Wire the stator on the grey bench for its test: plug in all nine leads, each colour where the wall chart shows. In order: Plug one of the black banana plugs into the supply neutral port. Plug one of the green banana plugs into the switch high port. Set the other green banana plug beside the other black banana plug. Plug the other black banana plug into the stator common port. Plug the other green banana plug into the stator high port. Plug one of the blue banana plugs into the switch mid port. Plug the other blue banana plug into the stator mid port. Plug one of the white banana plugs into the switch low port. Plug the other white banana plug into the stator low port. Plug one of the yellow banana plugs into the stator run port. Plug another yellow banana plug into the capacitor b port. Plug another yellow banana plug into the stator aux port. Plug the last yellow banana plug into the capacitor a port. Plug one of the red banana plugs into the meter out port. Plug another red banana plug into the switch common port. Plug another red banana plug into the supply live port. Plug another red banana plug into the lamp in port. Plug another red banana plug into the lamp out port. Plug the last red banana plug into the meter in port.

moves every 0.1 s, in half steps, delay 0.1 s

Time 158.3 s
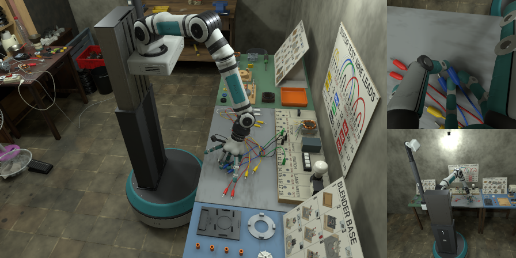C541 R514749468462588473573547550021t500482646i606465635m511515645r489514645l399467638e498605519

hold
Ri501500499
R497500500498500503500m499501500
R499500502492500514500t500501500i501500500m499500500r501500500
R502500504483500525500t500499500i501500499m500501500r499500500
R505500506479500530500m501501500r499501500
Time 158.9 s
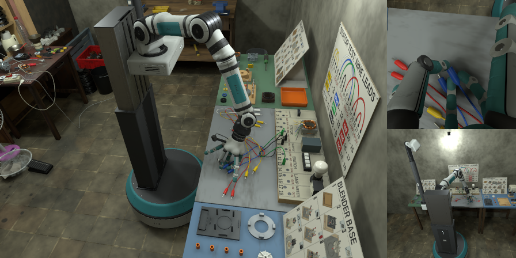C541 R513749468458586471571551549021t500482646i604466637m511515645r489514645l399467638e500607520

R505500506478500531500
R504500505478500531500
R502500504478500528500i499500501
R500500503485500519500m500503501r500503501
Ri500500501
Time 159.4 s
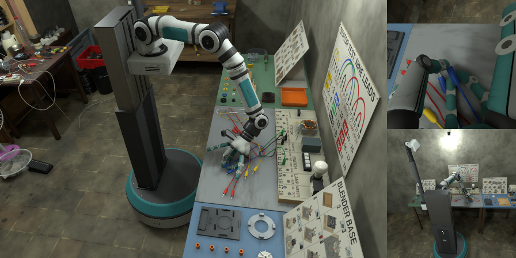C541 R515748469437565456553576537021t500481646i605466636m512513644r489513645l399467638e508622527

Rm501505502r500504501
Rm500506502r499505502
Rt500500501i508497492m500506503r499504503l488496491
Rt500504501i509497492m498502503r501500502
Rm498501502
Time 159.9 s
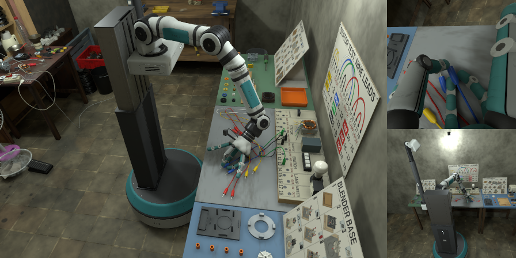C541 R515747469435562455551579535021t500481646i604466637m512514644r489514645l397467637e508623528

Rt500504500m497499501r503498501
Rt500503499m498501500r502499500
Rt500508495i500500499m495496497r505495496l502500501
Rt500500499i502499498m497500501r502500500l500500499
Rt500498501i503499497l499500499
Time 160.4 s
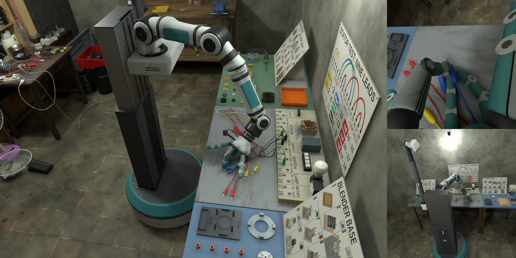C541 R515748469435562455551579535014t500487646i611464631m511511646r490512646l388464630e508624528

Rt500500501i503499497m498501499r503499499l499500499
Rt500507497i499500501m495497496r506495496l502501502
Rt500510495i495502505m495495495r506493495l506502505
Rt500506497i493502506m497497498r504496497l506502505
Ri492503506m497498499l506502505
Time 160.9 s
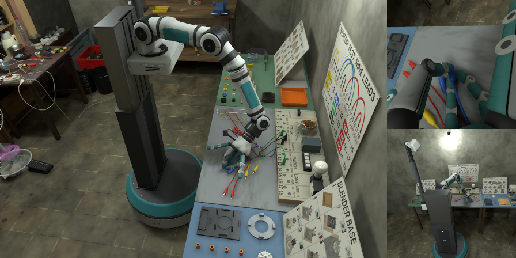C541 R515748469435561455551579535010t500488645i610464632m509510645r492510645l390464631e508624528

Rt500504498i494502505m498499499r503497498l506502505
R494492498t500510494i498501502m494494496r506493495l506502504
R486480495499498502500t500518488i497501502m490488491r510487490l506502504
R476466489t500522484i499500501m487484487r513483486l506502504
R467452484500502497500i499500501r513482486l506502504
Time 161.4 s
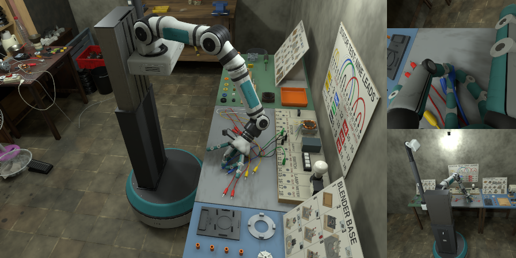C541 R513746468435561454550579535008t500490645i602467639m508510645r492510645l399467638e508622528

R456444478503506492500l506502504
R446438475506508492500t500520486i501500499l507502504
R435438472505508494500l507502503
R431440472504504495500i499500501
R428444472504500495500i497501502
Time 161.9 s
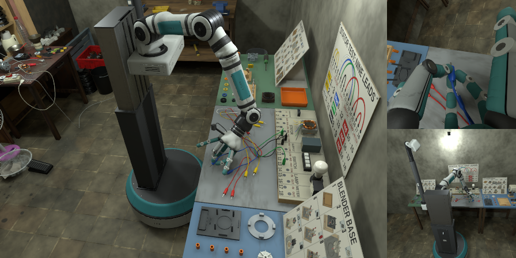C541 R501732462437565459556576535007t500490644i600468640m508509644r492510645l408470644e500603522

R428444472504502495500
R427446474502504494500
R427446471503504492500
R428446472505504494500
R431448474504504495500
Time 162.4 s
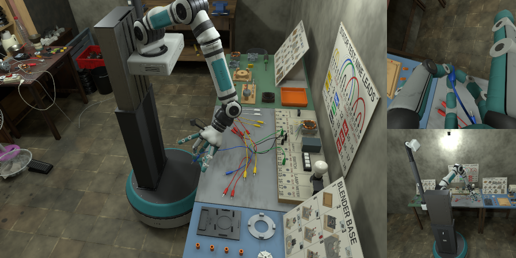C541 R481717454440571462561571536007t500490644i597468642m508509644r492510645l411471644e485585517

R439454478502504497500
R448462482502504497500
R466474489
R484488495t500519486i499500500r514482485l500500501
R494496501
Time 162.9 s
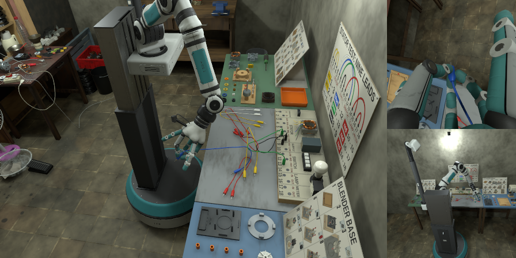C541 R467706449442574466565567536007t500490644i597468642m508509644r492510645l411471644e473574516

Rt500519487i499501501m487485487
Ri497501502
R499498502501500498500
Ri499500500
hold
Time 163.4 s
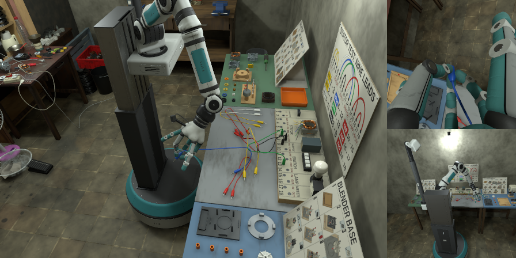C541 R466706449442574467564567536007t500490644i594469643m508509644r492510645l411471645e473574516

Ri500500499
Ri498501501
hold
Ri496501502
hold
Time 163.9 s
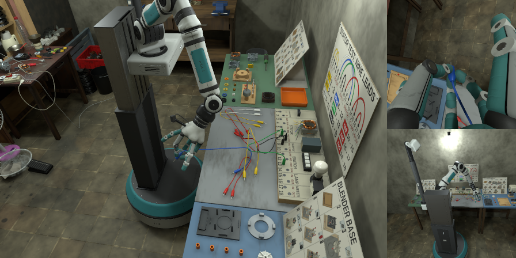C541 R466706448442574467565567537007t500490644i593470644m508509644r492510645l411471645e473574516

hold
hold
hold
hold
hold
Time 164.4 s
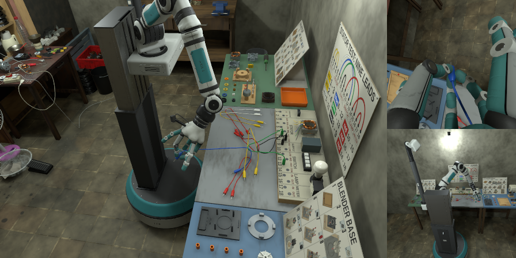C541 R466706448442574467565567537007t500490644i590471645m508509644r492510645l411471645e473574516

hold
hold
hold
hold
hold
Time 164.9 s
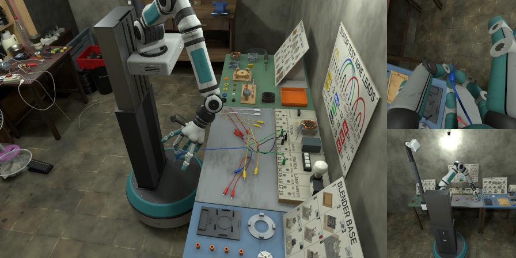C541 R466706448442574467565567537007t500490644i590471645m508509644r492510645l411471645e473574516

R490480497
R481460492
R476446492t499518487m487485486r515482484
R473444492
R473442492
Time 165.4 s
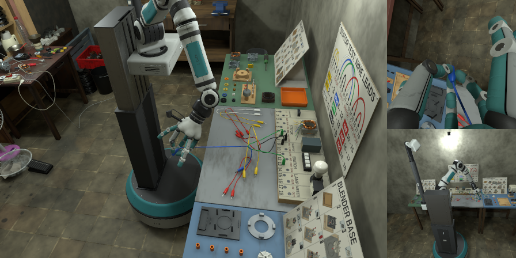C541 R463697447442574467565567537007t500490644i590471645m508510644r492510645l411471645e469569519

R473442489
R475442490
R475444490
R479452491
R484462495
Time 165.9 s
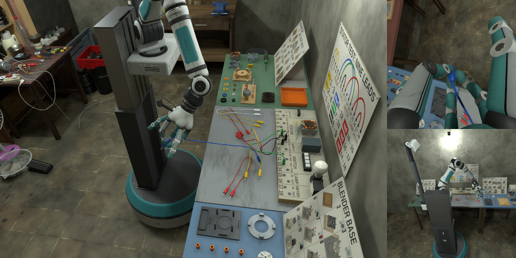C541 R456682444442574467565567537007t500490644i590471645m507509644r492510645l411471645e462560524

R490478497
Rt499517488
hold
hold
hold
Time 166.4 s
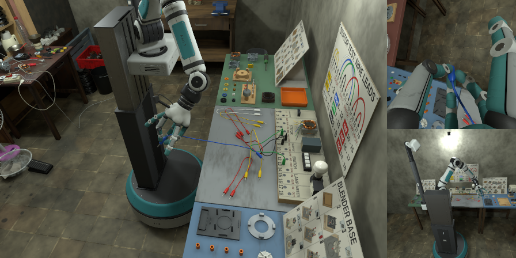C541 R455679443442574467565567537007t500490644i590471645m507509644r492510645l411471645e459558526

hold
hold
hold
hold
hold
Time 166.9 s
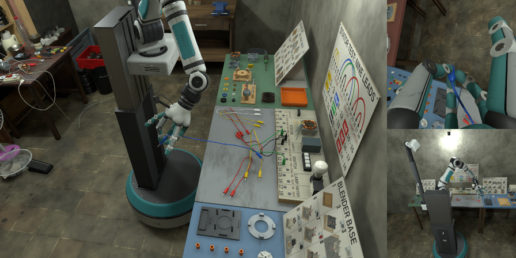C541 R455679443442574467565567536007t500490644i590471645m507509644r492510645l411471645e460558526

hold
hold
hold
hold
hold
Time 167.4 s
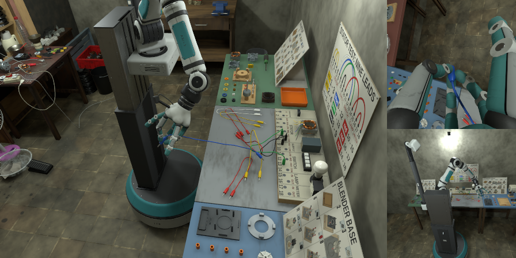C541 R455679443442574467565567537007t500490644i590471645m507509644r492510645l411471645e460558526

hold
hold
hold
hold
Rt499517488m486486486r515481483
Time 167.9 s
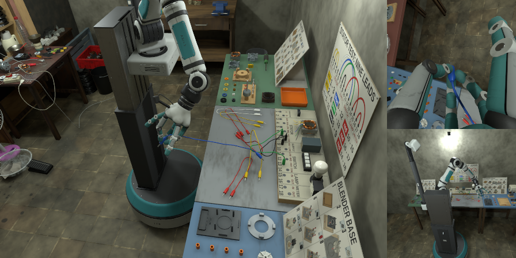C541 R455679443442574467565567537007t500490644i590471645m507509644r492510645l411471645e460558526

hold
hold
hold
hold
hold
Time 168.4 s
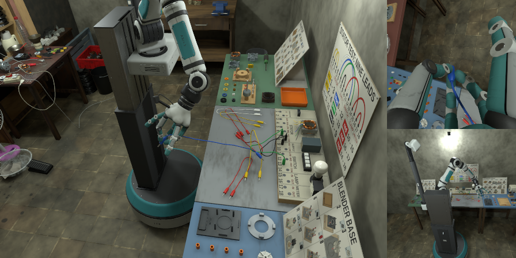C541 R455679443442574467565567537007t500490644i590471645m507509644r492510645l411471645e460558526

hold
hold
Rt499517488m487486487r516482483
Rt499517488
Rt499517488
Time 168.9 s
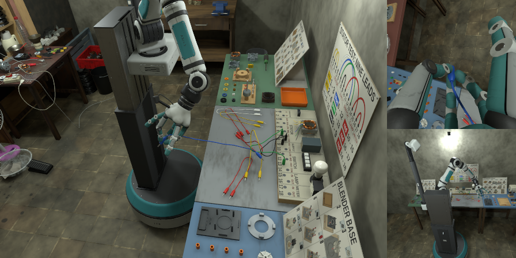C541 R455679443442574467565567537007t500490644i590471645m507509644r492510645l411471645e460558526

Rt499517488
Rt499518488
Rt499518488
Rt499517488
Rt499517488
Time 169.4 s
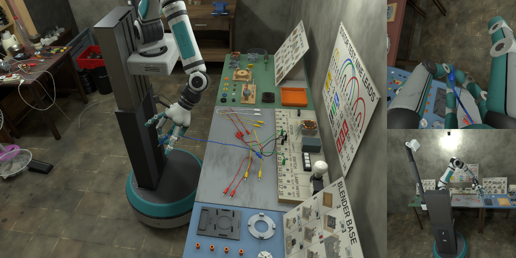C541 R455679443442574467565567536007t500490644i590471645m507509644r492510645l411471645e460558526

Rt499518488
Rt499518488
Rt499518488
Rt499518488
Rt499518488
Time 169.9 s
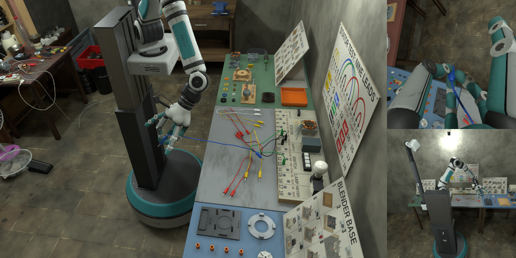C541 R455679443442574467565567537007t500490644i590471645m507509644r492510645l411471645e460558526

Rt498518488
Rt498518488
Rt498518488
Rt498518488
Rt498518488
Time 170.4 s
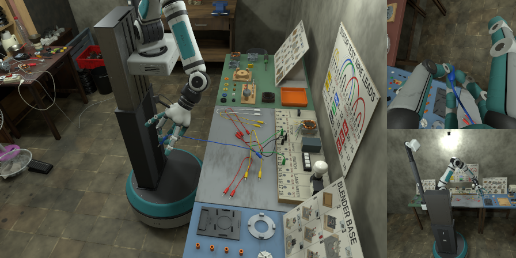C541 R455679443442574467565567537007t500490645i590471645m507509644r492509645l411471645e460558526

Rt498518488
Rt498518488
Rt498518488
Rt498518488
Rt498518488
Rt498518488
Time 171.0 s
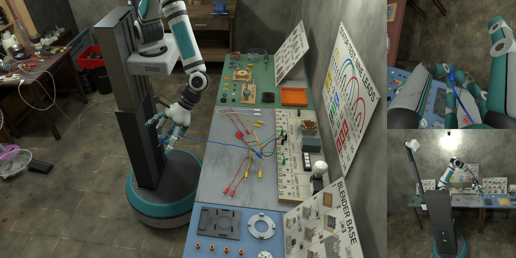C541 R455679443442574467565567537007t500490645i590471645m507509644r492509645l411471645e460558526

Rt498518488m487486488
Rt498518488
Rt498518488
Rt498518488
Rt498518488
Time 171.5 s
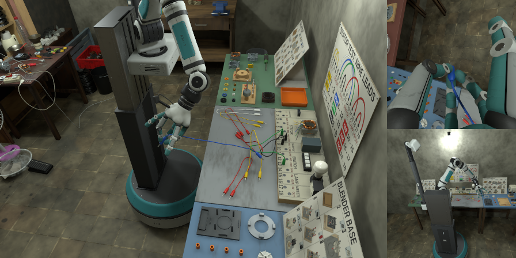C541 R455679443442574467565567537007t500490645i590471645m507509644r492509645l411471645e460558526

Rt498518488
Rt498518488
Rt498518488
R498498503t498518488
R489496501t498518488
R477494497t498518488
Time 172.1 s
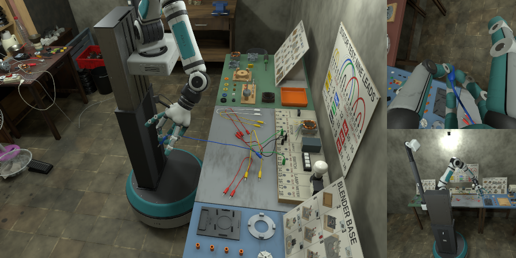C541 R455679443442574467565567537007t500490645i590471645m507509644r492509645l411471645e459558526

R468494495t498518488
R465494496t498518488
R467494497t498518488
R467494497t498518488
R467494497t498518488
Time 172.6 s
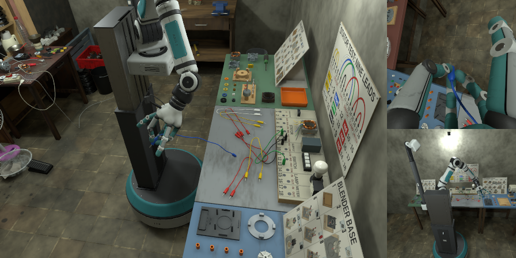C541 R446678441442574467565567537007t500489645i590471645m507509644r492509645l411471645e456557526

R467492497t498518488
R470492497t498518488
R472494496t498518488
R481496498t498518488
Rt498518488
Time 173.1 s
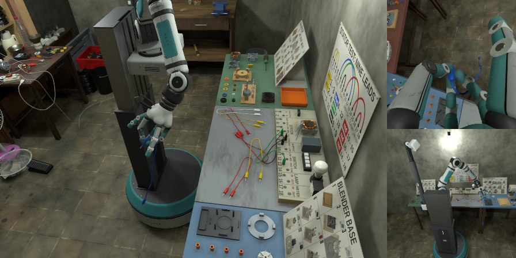C541 R438676440442574467565567537007t500489645i590471645m507509644r492509645l411471645e452555527

Rt498518488
Rt498518488
Rt498518488
Rt498518488
Rt498518488
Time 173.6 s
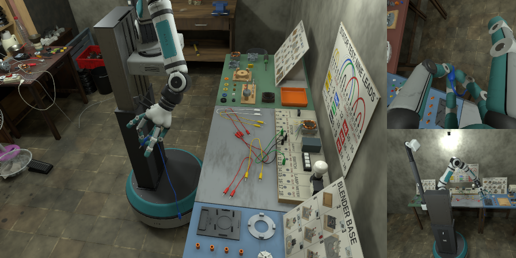C541 R438676440442574467565567537007t500489645i590471645m507509644r492509645l411471645e451555527

Rt498518488
Rt498518488
Rt498518488
Rt498518488
Rt498518488
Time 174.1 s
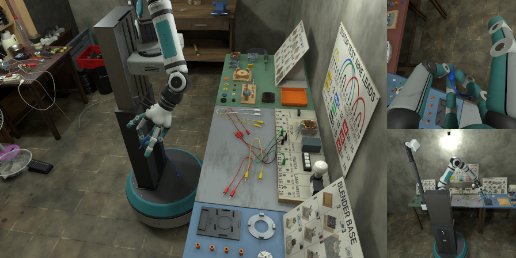C541 R438676440442574467565567537007t500489645i590471645m507509644r492509645l411471645e451555527

Rt498518488
Rt498518488
Rt498518488
Rt498518488
Rt498518488
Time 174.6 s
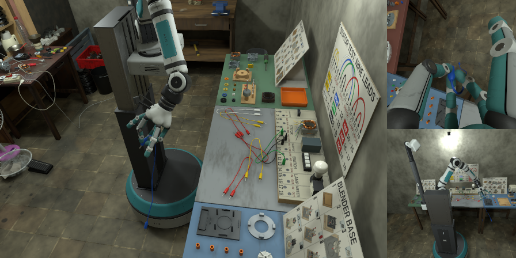C541 R438676440442574467565567537007t500489645i590471645m507509644r492509645l411471645e451555527

Rt498518488
Rt498518488
Rt498518488
Rt498518488
Rt498518488
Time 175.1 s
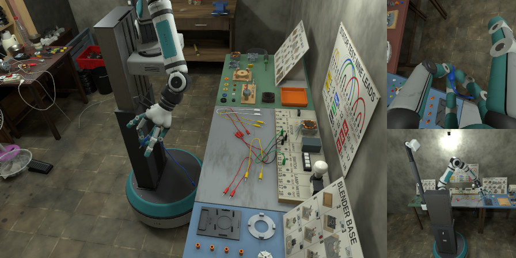C541 R438676440442574467565567537007t500489645i590471645m507509644r492509645l411471645e451555527

Rt498518488
Rt498518488
Rt498518488
Rt498518488
Rt498518488
